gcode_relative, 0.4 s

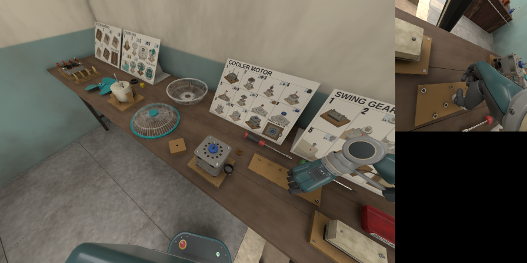R 371 -308 51, 22 -9 -97, -55 81 -20, 11, tips 17 27 106, 18 64 107, 6 43 73, -10 40 65, -21 39 59. Base. Camera 128 11 560, 63 14 -76, 20 -98 0

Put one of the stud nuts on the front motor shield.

G91 G1 X0.4 Y-0.7 Z-2.4 A2.0 B-1.1 C0.2 S10.7
M100 (index) 0.3 -0.4 1.2
